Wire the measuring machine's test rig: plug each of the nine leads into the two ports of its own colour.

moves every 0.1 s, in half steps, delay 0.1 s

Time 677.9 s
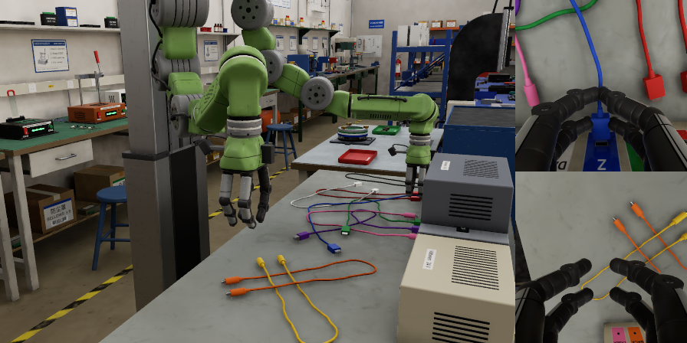C514 R495572456500600500542500591019t519483646i518517647m482517647r482483647e465535522 L621607601500600499547501588000t519502646i518492646m482484646r482515645e546532619

L510498493
L509496496
hold
L505498497
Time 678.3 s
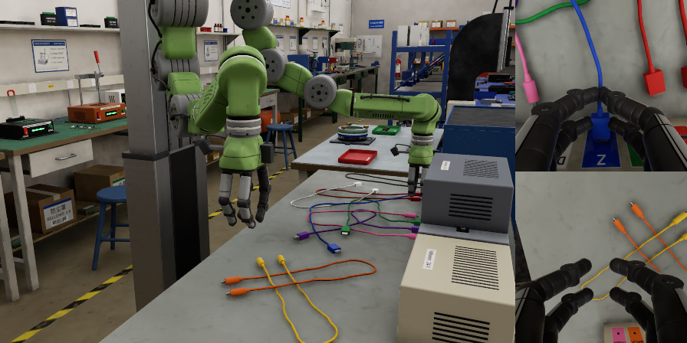C514 R495572456500600500542500591019t519483646i518517647m482517647r482483647e465535522 L623607600500600499547501588000t519502646i518492646m482484646r482515645e549531618

hold
hold
L507496497
L511494495
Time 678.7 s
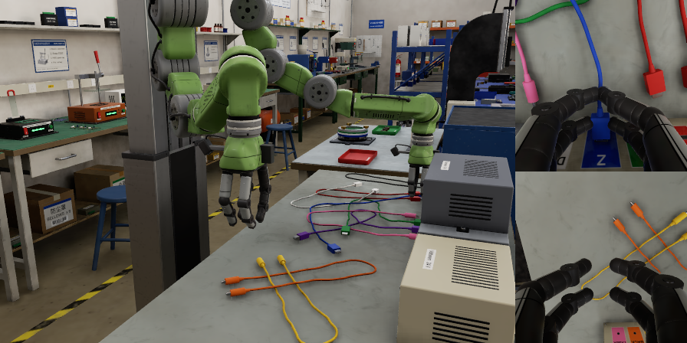C514 R495572456500600500542500591019t519483646i518517647m482517647r482483647e465535522 L623607600500600499548501588000t519502646i518492646m482484646r482515645e549531618

L516494492
L520494491
L520494491
hold
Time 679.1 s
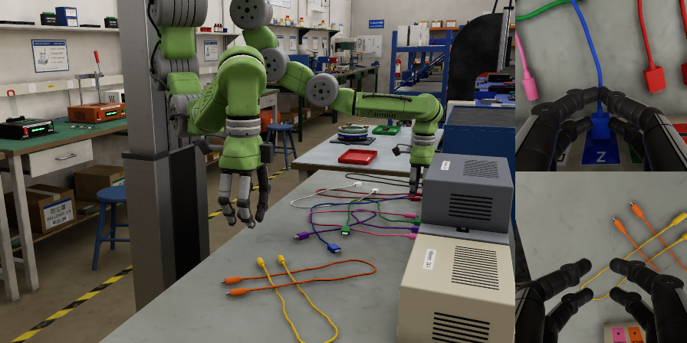C514 R495572456500600500542500591019t519483646i518517647m482517647r482483647e465535522 L624607600500600499548501588000t519502646i518492646m482484646r482515645e551530618

hold
L511496495
L504496498
L496496502
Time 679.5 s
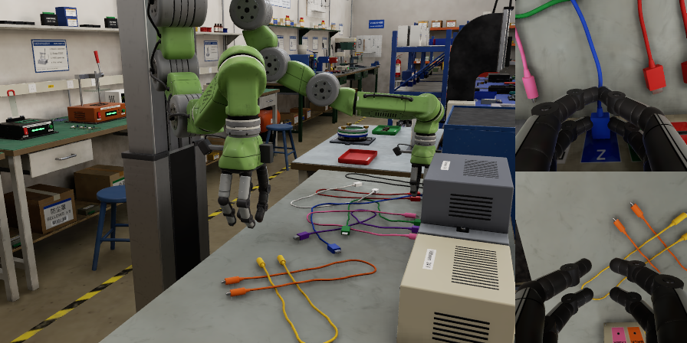C514 R495572456500600500542500591019t519483646i518517647m482517647r482483647e465535522 L624607600500600499548501588000t519502646i518492646m482484646r482515645e551530617

L495496503
hold
hold
hold
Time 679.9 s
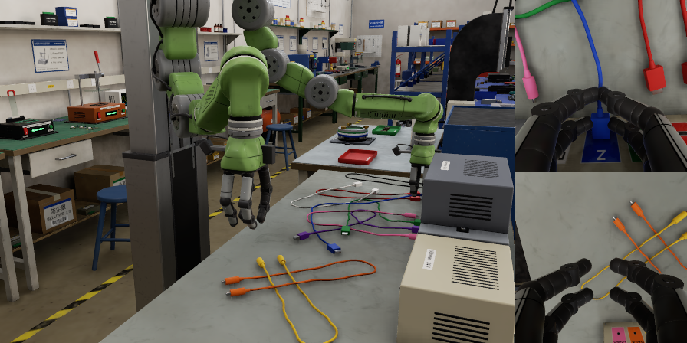C514 R495572456500600500542500591019t519483646i518517647m482517647r482483647e465535522 L624607600500600499547501588000t519502646i518492646m482484646r482515645e549531618

L498496501t499473481i500539472m500539476r500462477
Lt499491492i500520487m500523489r500477489
L500496500t500512499i500496498m500503499r500498499
Lt500519500i500486500m500495501r500506501
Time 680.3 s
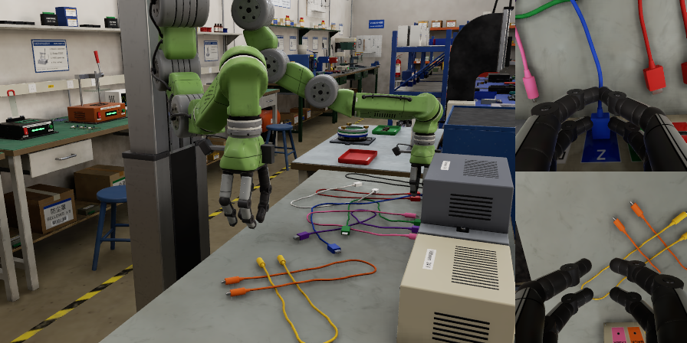C514 R495572456500600500542500591019t519483646i518517647m482517647r482483647e465535522 L624607600500600499547501588000t519504646i518493646m482484646r482516646e549531618

L498498501t500520501i500482502m500494501r500506501
L498496501t500511501m500494500r500506500
L495482503i500494501m500497500r500503500
L492462506i500499500r500501500
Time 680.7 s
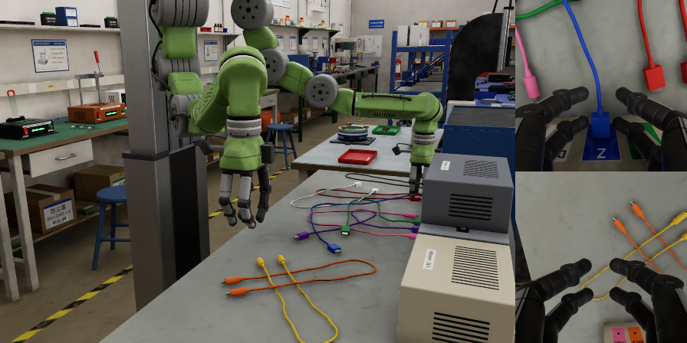C514 R495572456500600500542500591019t519483646i518517647m482517647r482483647e465535522 L624606600500600499547501588029t519523646i518478646m482478647r482522646e549531618

L490440507t500499500i500501500m500501500r500499500
L486432507
L464444517
L438470529
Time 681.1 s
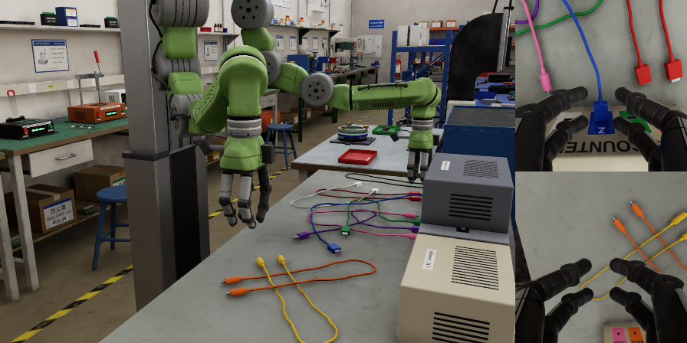C514 R495572456500600500542500591019t519483646i518517647m482517647r482483647e465535522 L621594601501600498548501588028t519522646i518478646m482478646r482522646e546530619

L422488536
L420496537
L434500533
L452502525
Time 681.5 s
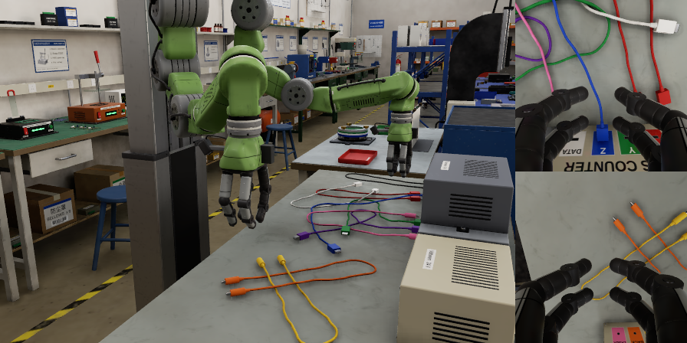C514 R495572456500600500542500591019t519483646i518517647m482517647r482483647e465535522 L606591607501600498547501588027t519522646i518478646m482478646r482521646e532534623

L473502513
hold
hold
hold
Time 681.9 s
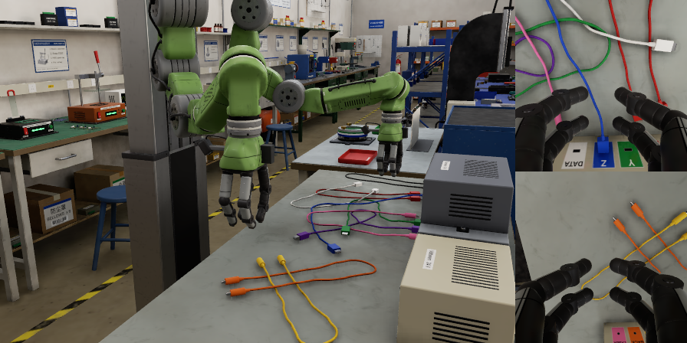C514 R495572456500600500542500591019t519483646i518517647m482517647r482483647e465535522 L602592610501600499547501588027t519522646i518478646m482478646r482521646e526535625

B500499500
B501494500
B503485500
L497498499 B506474500
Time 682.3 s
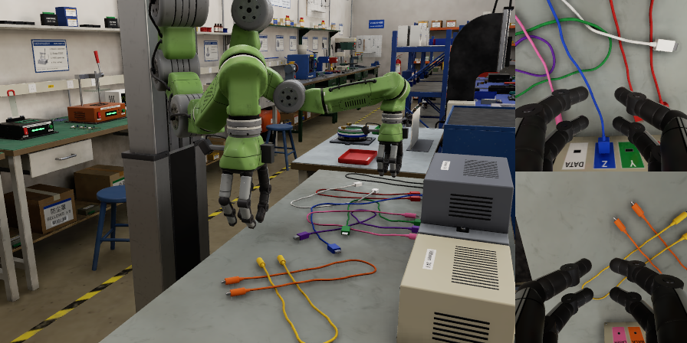C514 R495571455500600500542500591019t519483646i518517647m482517647r482483647e465535521 L602592609500600498547501588027t519522646i518478646m482478646r482521646e526535624

B508464500
B510455500
B512448500
B514442500
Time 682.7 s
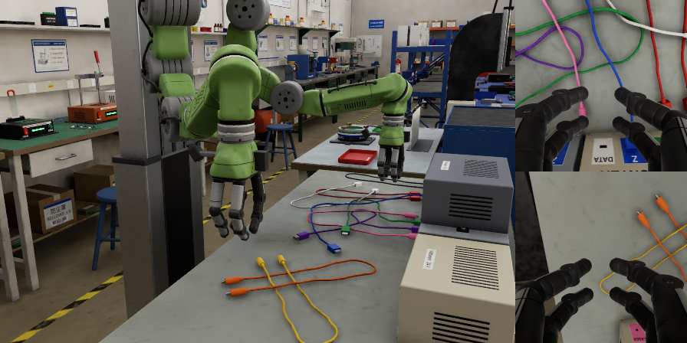C514 R491572439500600500542500591019t519483646i518517647m482517647r482483647e462535507 L598592593500600498547501588027t519522646i518478646m482478646r482521646e523535610

B514439500
B514438500
B514439500
B514442500
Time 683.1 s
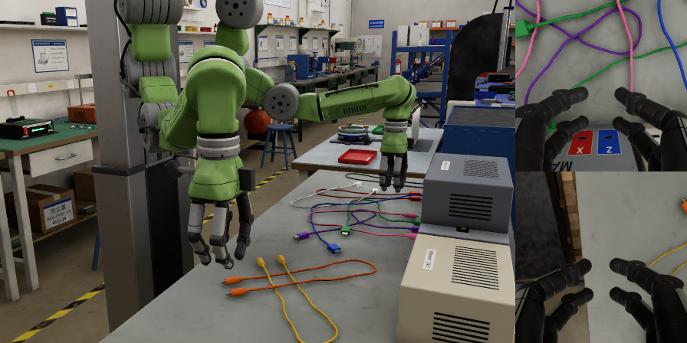C514 R487572416500600500542500591019t519483646i518517647m482517647r482483647e457535483 L594592571500600499547501588027t519522646i518478646m482478646r482521646e518535586

B513447500
B511453499
B509461499
B507471500
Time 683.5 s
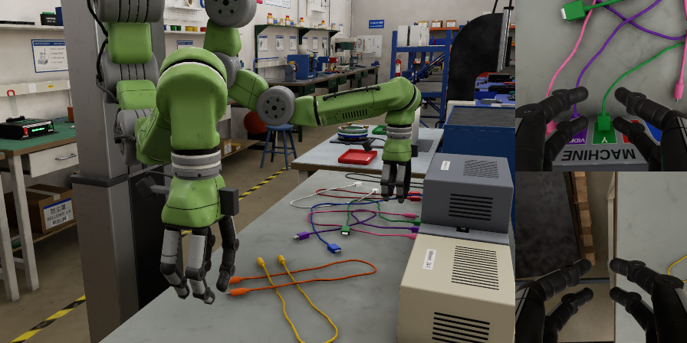C514 R481572391500600500542499591019t519483646i518517647m482517647r482483647e452535460 L589592545500600499548501588027t519522646i518478646m482478646r482521646e513535563

B504481501
hold
hold
hold
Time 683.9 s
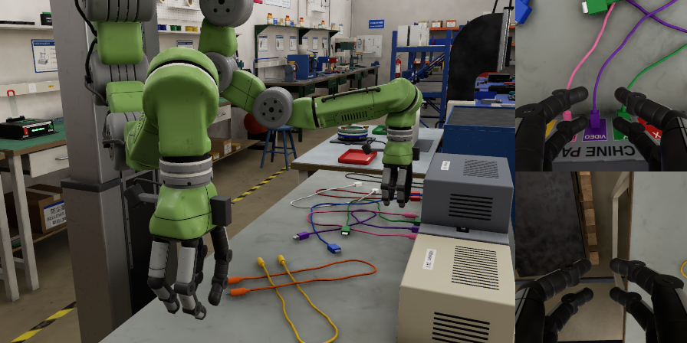C514 R480572385500600500542499591019t519483646i518517647m482517647r482483647e450535452 L587592539501600499547501588027t519522646i518478646m482478646r482521646e511535554

hold
hold
hold
hold
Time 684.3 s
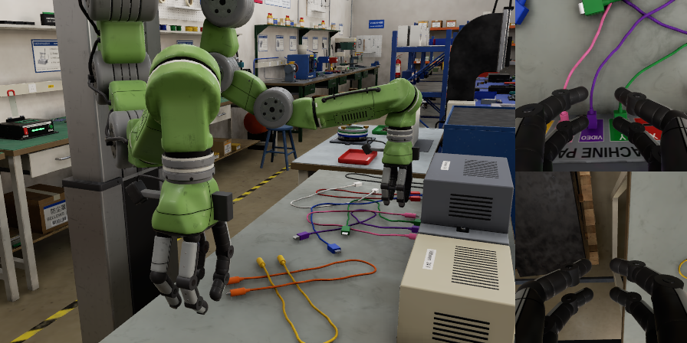C514 R480572386500600500542500591019t519483646i518517647m482517647r482483647e450535452 L587592540500600498547501588027t519522646i518478646m482478646r482521646e511535554

hold
hold
hold
L480500485500510500500t500498499i500503499m500503499r500497499
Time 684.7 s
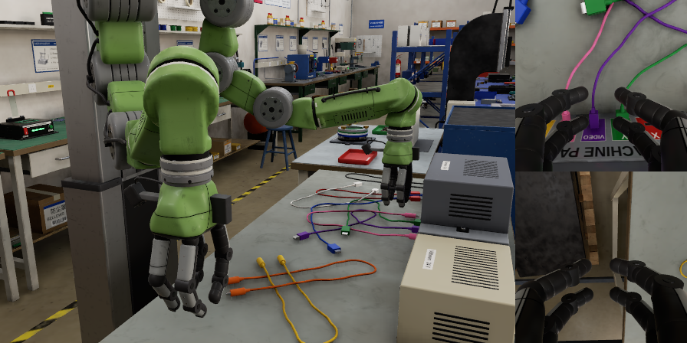C514 R480572385500600500542500591019t519483646i518517647m482517647r482483647e450535452 L587592539500600499547501588027t519522646i518478646m482478646r482521646e511535554

L458502462500522500500t500494499i500508498m500508498r500492498
L441504444500532500500t500499500i500503500m500503500r500498500
L429504434500536500500t500495499i500507498m500507498r500493498
L424506432500538500500t500503501i500496501m500496501r500504501
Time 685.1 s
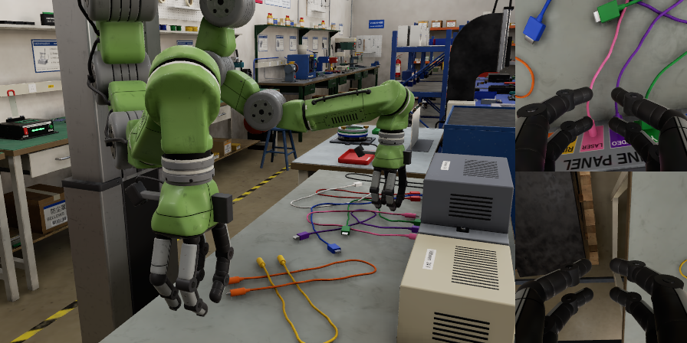C514 R480572385500600500542500591019t519483646i518517647m482517647r482483647e450535452 L580592533500600499559501581018t519518646i518483645m482483645r482517645e506536554

L424506432500540500500
L426506431499540503500r500505502
L426506431499540503500
L425506429498540501500
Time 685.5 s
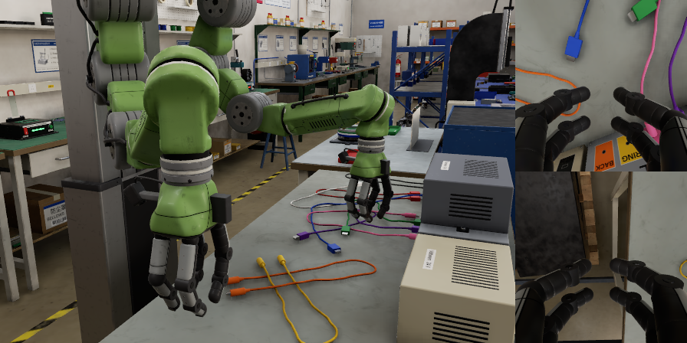C514 R480572385500600500542500591019t519483646i518517647m482517647r482483647e450535452 L565593518501600499579500562024t519520646i518480646m482480646r482520646e496538553

L423506430498540501500
L422506433498540501500
L420504438500540500500
L415506445501540502500
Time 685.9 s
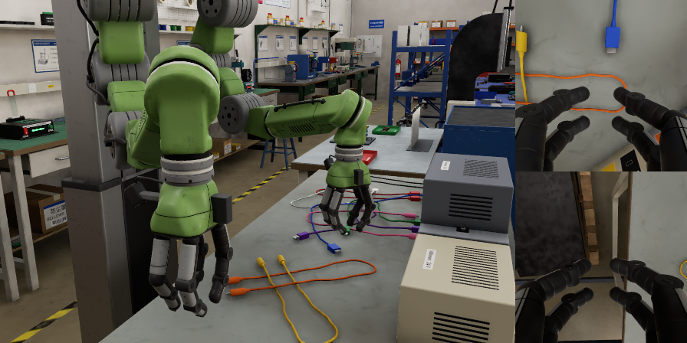C514 R480572385500600500542500591019t519483646i518517647m482517647r482483647e450535452 L548595502501600499594500533025t519521647i518480646m482480646r482521647e491538553

L413506450499540503500
L410506454498538501500
L409506456498538501500
L407504457499540503500
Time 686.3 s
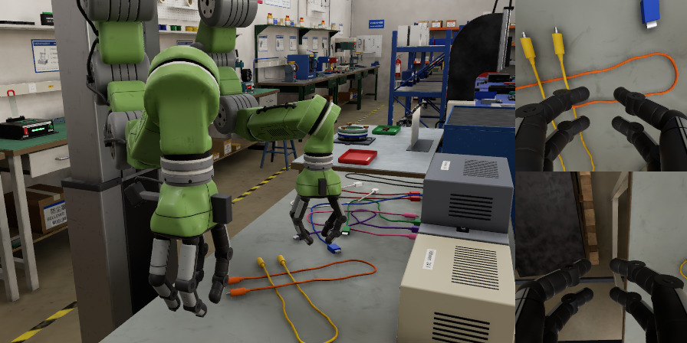C514 R480572385500600500542500591019t519483646i518517647m482517647r482483647e450535452 L529596491501600500600499506025t519521647i518480646m482480646r482521647e487539555

L407504457499540503500
L406506455498540501500
L406506455498540501500
L406504455501540502500
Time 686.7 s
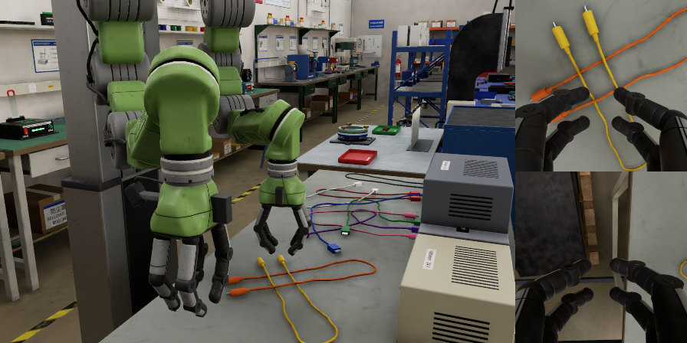C514 R480572385500600500542500591019t519483646i518517647m482517647r482483647e450535451 L510597481501600500597499477025t519521647i518480646m482480646r482521647e485539555

L412504457501538502500
L427504466499532503500
L444502475498528501500
L469500486498542501500
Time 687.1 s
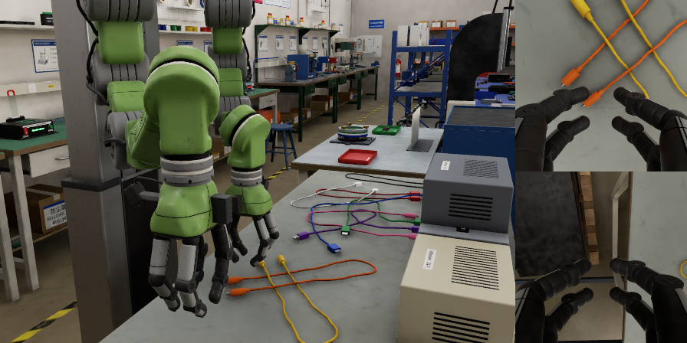C514 R480572385500600500542500591019t519483646i518517647m482517647r482483647e450535451 L494598473500600500589500454025t519521647i518480646m482480646r482521647e485539550

L488500497499562503500
Re500498500 L499500503499574503500e500516500
L501498502498576501500
L502500504500574500500
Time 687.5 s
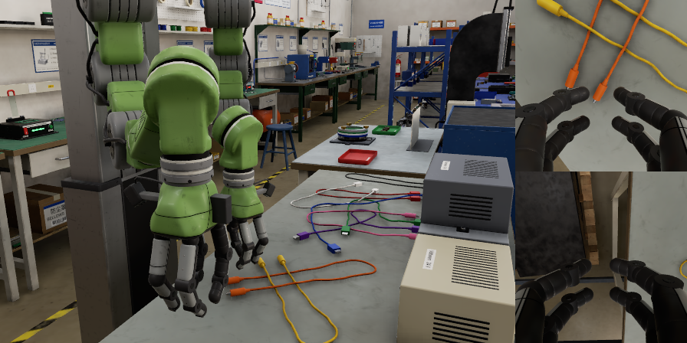C514 R480572385500600500542500591019t519483646i518517647m482517647r482483647e450535452 L491599472500600500560500420025t519521647i518480646m482480646r482521647e484541549

L499498503500570500500
L499498503500546500500
hold
L499500503
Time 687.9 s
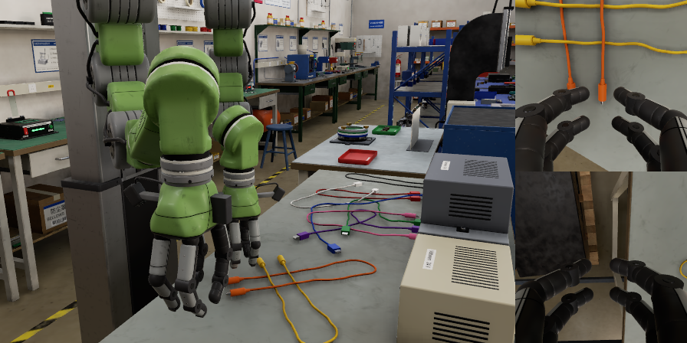C514 R480572385500600500542500591019t519483646i518517647m482517647r482483647e450534452 L491598472500600500525500403025t519521647i518480646m482480646r482521647e484543548

hold
L501504502
L506518504499498498500
L513536505
L518552505501496497500
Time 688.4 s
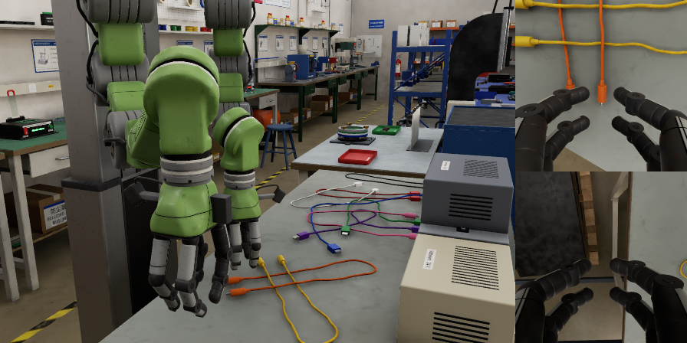C514 R480572385500600500542500591019t519483646i518517647m482517647r482483647e450534452 L492600472500600500524500403025t519521647i518480646m482480646r482521647e484543548

L520558504
L512552503499498498500
L506542504
L502534504
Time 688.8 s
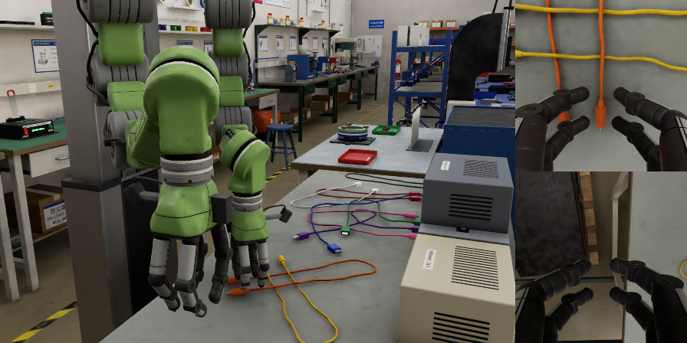C514 R480572385500600500542500591019t519483646i518517647m482517647r482483647e450534452 L496611472501600501526501404025t519521647i518479646m482480646r482521647e485546548

L499528503
L499518503
hold
hold
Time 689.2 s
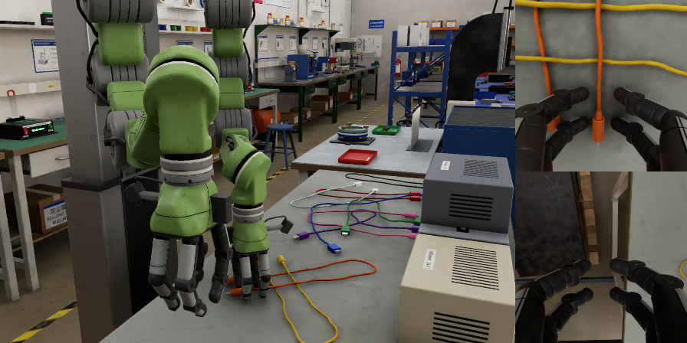C514 R480572385500600500542500591019t519483646i518517647m482517647r482483647e450534452 L496616472501600500526500404025t519520646i518479646m482479646r482519646e485547548

Li500500501m500501501r500502501
Lt500498500i500502501r500499501
Lt500495500i500504501m500503501r500497501
Lr500496500
Lt500495500i500505500m500504500r500495500
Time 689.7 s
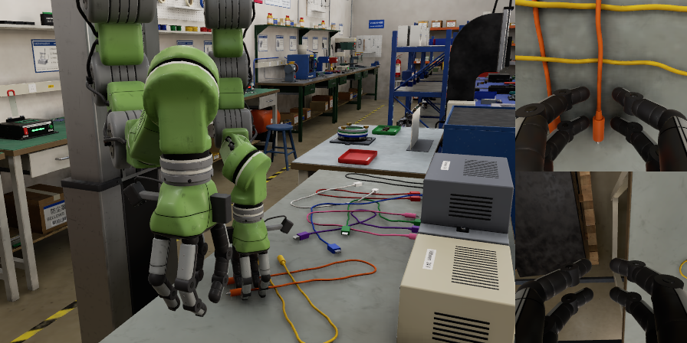C514 R480572385500600500542500591019t519483646i518517647m482517647r482483647e450535452 L496616472501600500526500404021t519517646i518480647m482480646r482519647e485547548

Lt500495500i500506500m500505500r500495500
Lt500495500r500496500
Lt500495500i500505500r500496500
Lt500495500i500505500m500504500r500496500
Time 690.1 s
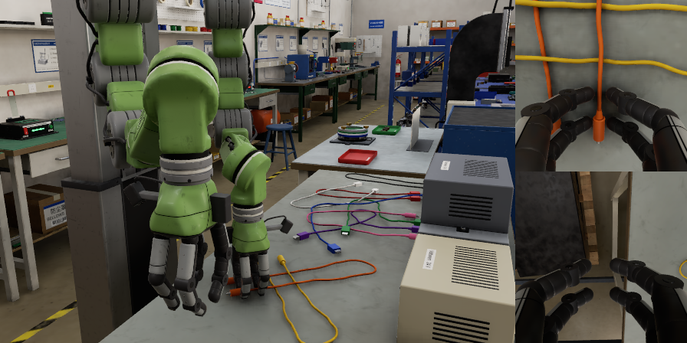C514 R480572385500600500542500591019t519483646i518517647m482517647r482483647e450535452 L496616472501600500526500404010t519511646i518485646m482483646r482514646e485547548

Lt500496500
Lt500496500i500504500r500496500
Lt500496500i500504500m500499500r500501500
Lt500495500i500505500
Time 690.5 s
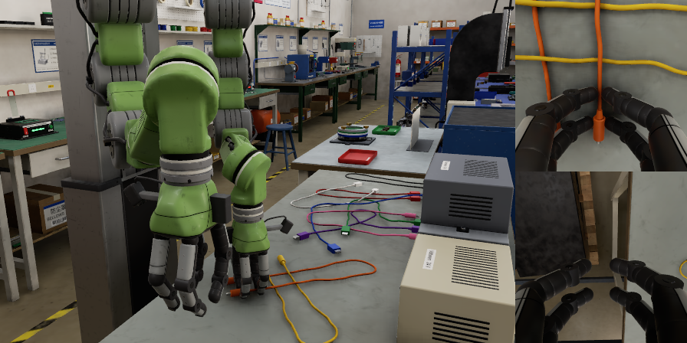C514 R480572385500600500542500591019t519483646i518517647m482517647r482483647e450534452 L496616472501600500526500404002t519507647i518489647m482484646r482512646e485547548

Lt500495500
Lt500494500i500506500
Lt500498499i500503499
Lt500486493i500520491m500517494r500483493
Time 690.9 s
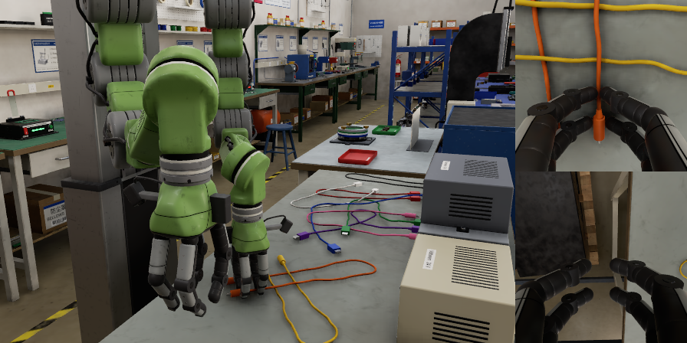C514 R480572385500600500542500591019t519483646i518517647m482517647r482483647e450534452 L496616471502600500526499404001t519505648i518488648m482483646r482513646e485547548

Lt500475484i500536478m500533483r500467481
Lt500467477i500545467m500542473r500459471
hold
Lr500461473
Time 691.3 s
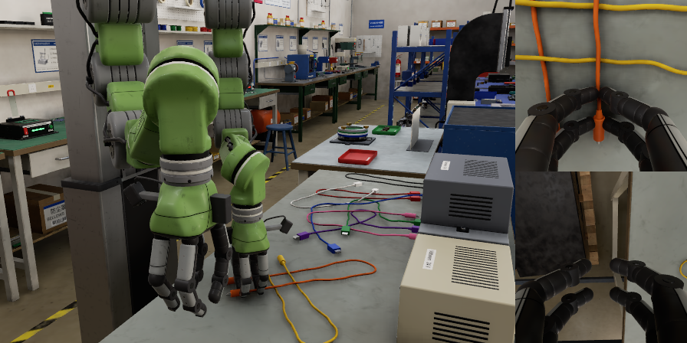C514 R480572385500600500542500591019t519483646i518517647m482517647r482483647e450534452 L496616471502600500526499404000t519503646i518492646m482487645r482509645e485547548

L500506509i500539471
L498492510t500471480
L499472507t500471479r500462473
L499448503498500501500
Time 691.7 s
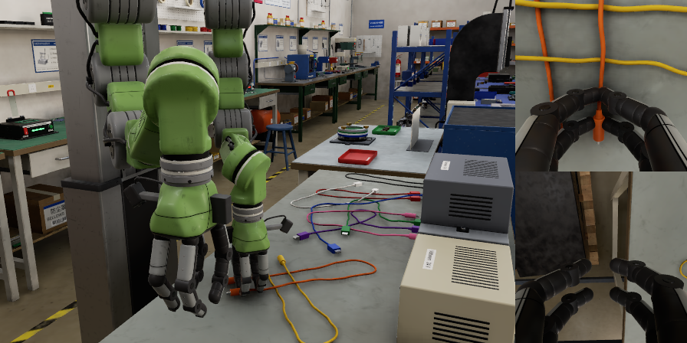C514 R480572385500600500542500591019t519483646i518517647m482517647r482483647e450535452 L496616472501600500526500404000t519502646i518493645m482487645r482508644e485547548

L499436503499500503500
L498444505
L499458503
L499478503
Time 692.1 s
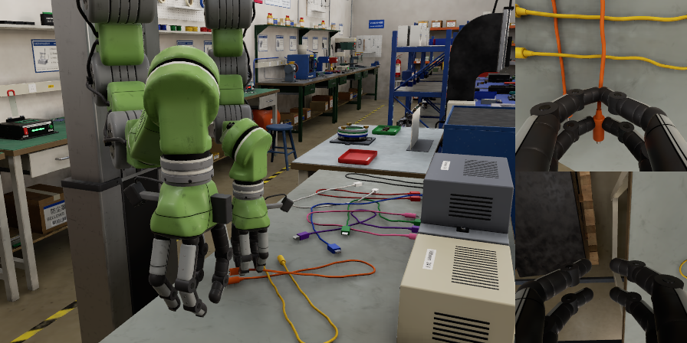C514 R480572385500600500542500591019t519483646i518517647m482517647r482483647e450534452 L496604473500600500527500404000t519502646i518493645m482487645r482508644e485544549

hold
hold
hold
L499500503500462500500
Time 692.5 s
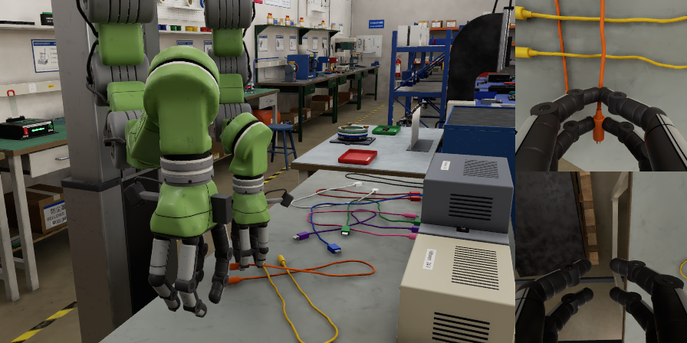C514 R480572385500600500542500591019t519483646i518517647m482517647r482483647e450534452 L496602472500600500527500404000t519502646i518493645m482487645r482508644e485544549

L499500503500422500500
L499500503500404500500
L499500503500402500500
L499498503500402500500
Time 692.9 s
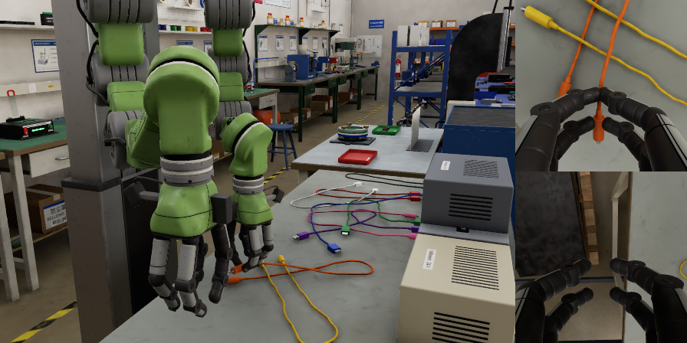C514 R480572385500600500542500591019t519483646i518517647m482517647r482483647e450534452 L496602472500600500571500430000t519502646i518493645m482487645r482508644e485542549

L499498503500404500500
L499500503500404500500
L498500501498402501500
L499498503500402500500
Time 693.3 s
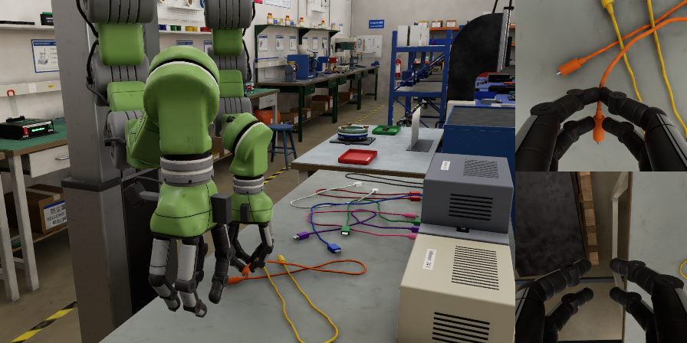C514 R480572385500600500542500591019t519483646i518517647m482517647r482483647e450534452 L496602472500600500600500492000t519502646i518493645m482487645r482508644e485540549

Re500498500 L504498503500408500500e500496500
L521496497500432500500
L540494492500458500500
L563490484500470500500
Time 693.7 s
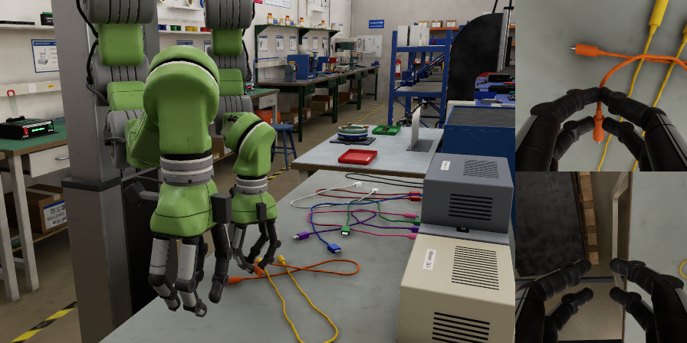C514 R480572385500600500542500591019t519483646i518517647m482517647r482483647e450534452 L497602472500600500590500543000t519502646i518493645m482487645r482508644e485539548

L577488482500468500500
L584488481501464502500
L584488481503464501500
L584486481502464499500
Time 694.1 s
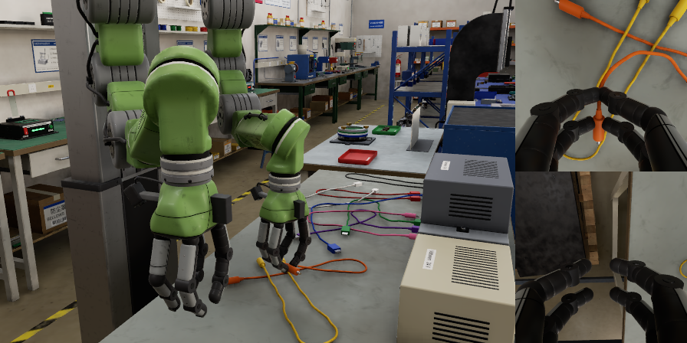C514 R480572385500600500542500591019t519483646i518517647m482517647r482483647e450534452 L514600468498600501575501566000t519502646i518493645m482487645r482508644e489537541

L584486481499464498500
L582486482499464498500
L581490480500466500500
L580502478500470500500
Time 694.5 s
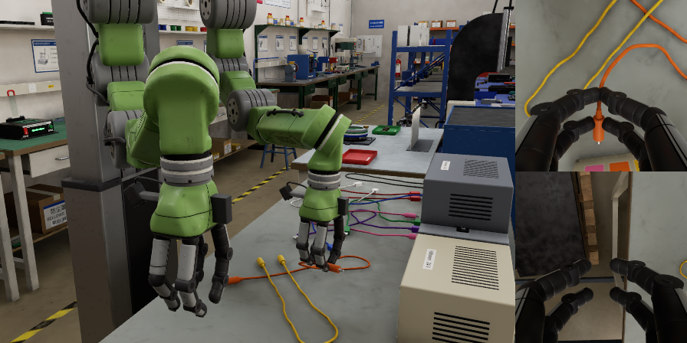C514 R480572385500600500542500591019t519483646i518517647m482517647r482483647e450534452 L532597463498600501556500583000t519502646i518493645m482487645r482508644e497534532

L576516478500476500500
L561534480499486498500
L545544483499494498500
L533538487
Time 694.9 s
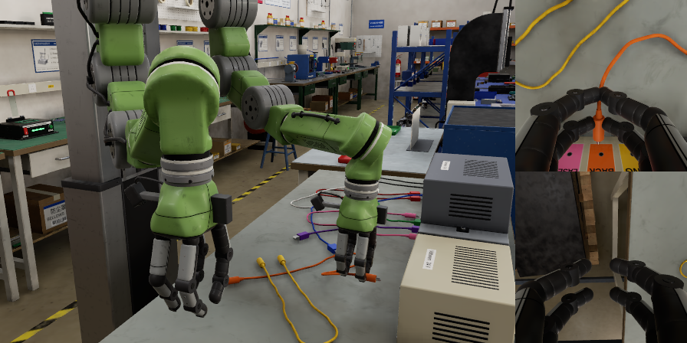C514 R480572385500600500542500591019t519483646i518517647m482517647r482483647e450534452 L546602459497600502543500590000t519503646i518493645m482487645r482508644e506531523

L530524488
L517510494
hold
hold
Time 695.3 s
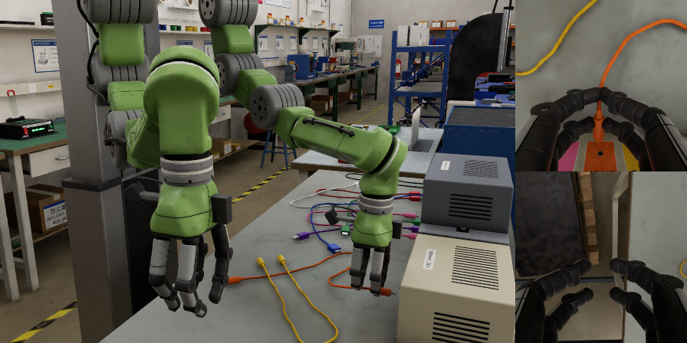C514 R480572385500600500542500591019t519483646i518517647m482517647r482483647e450534452 L552607456497600502543500590000t519503646i518493645m482487645r482508644e511530518

hold
L510500498
L522500494
L523500493
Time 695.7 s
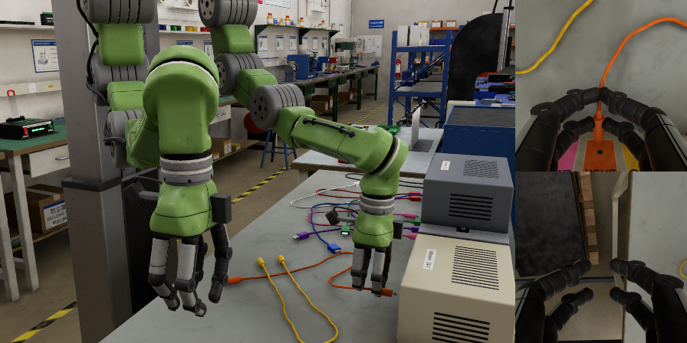C514 R480572385500600500542500591019t519483646i518517647m482517647r482483647e450534452 L553607456497600501543500590000t519503646i518493645m482487645r482508644e511530518

L516500497
L513498499
L512496497
hold
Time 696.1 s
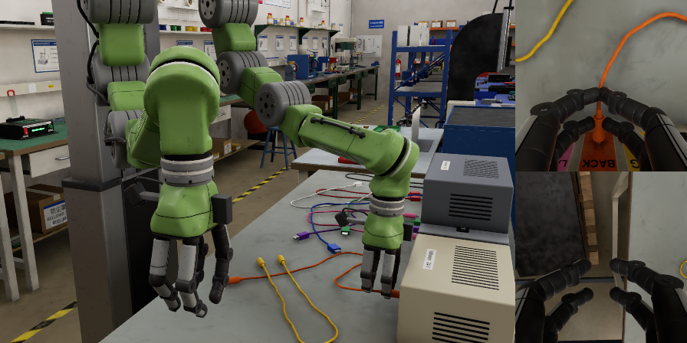C514 R480572385500600500542500591019t519483646i518517647m482517647r482483647e450534452 L556607455497600502543500590000t519502646i518493645m482487645r482508644e514528516

L508496498
L506498499
hold
hold
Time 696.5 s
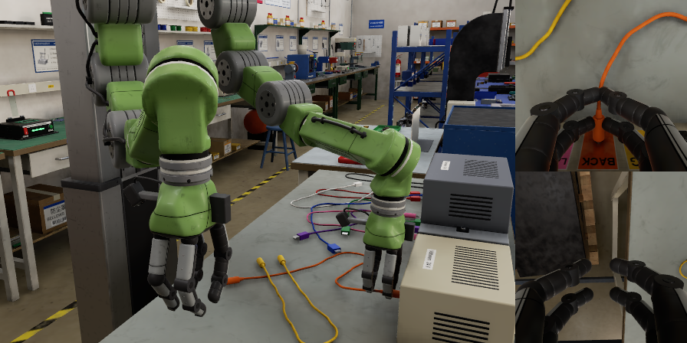C514 R480572385500600500542500591019t519483646i518517647m482517647r482483647e450534452 L557607455497600502543500590000t519502646i518493645m482487645r482508644e515528515

hold
L507496497
L511496495
L517496494
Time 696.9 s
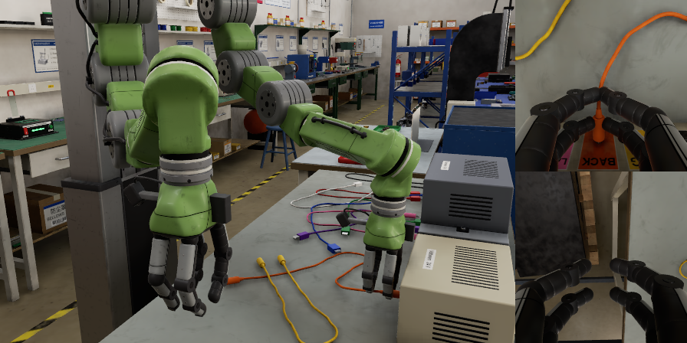C514 R480572385500600500542500591019t519483646i518517647m482517647r482483647e450534452 L557607454497600502543500590000t519502646i518493645m482487645r482508644e515528515

L523496492
hold
L514496493
hold
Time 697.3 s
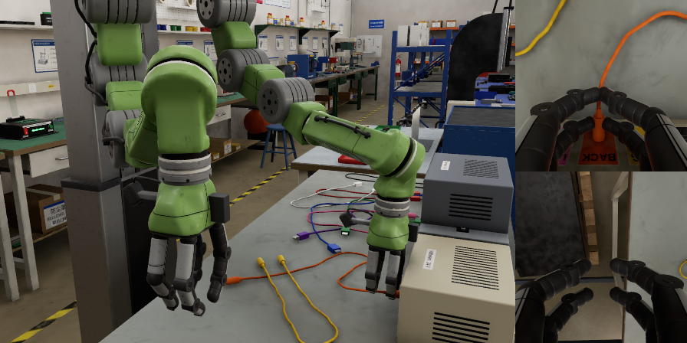C514 R480572385501600500542500591019t519483646i518517647m482517647r482483647e450534452 L558607454497600502543500590000t519502646i518493645m482487645r482508644e517526513

L514496496
L506496499
L497496504
L496498502
